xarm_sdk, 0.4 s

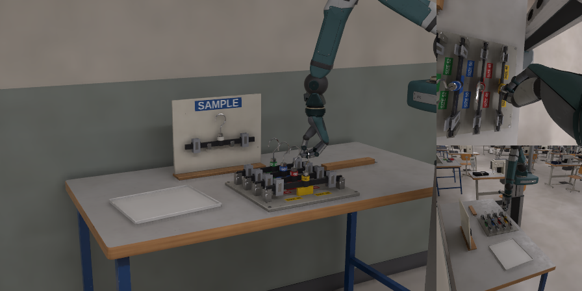R 354 -316 154, 49 -36 -80, -64 47 -60, 0, tips 15 44 123, 22 51 125, 5 48 124. Base. Camera 1333 1128 593, -41 -88 -23, -91 42 -1
arm.set_servo_cartesian([354.4, -316.1, 154.4, -143.0, 0.0, -126.3])
arm.set_gripper_position(0)
arm.move_thumb(14.8, 44.4, 122.8)
arm.move_index(21.9, 51.1, 124.8)
arm.move_middle(4.5, 48.1, 123.7)
base.move(0.0, 0.0, 0.0)

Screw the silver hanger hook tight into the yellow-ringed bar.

arm.set_servo_cartesian([353.7, -316.3, 154.3, -143.0, 0.0, -124.3])
arm.move_thumb(17.0, 59.6, 116.4)
arm.move_index(20.0, 39.3, 119.5)
arm.move_middle(4.5, 44.2, 121.5)
base.move(0.1, 0.0, 0.0)
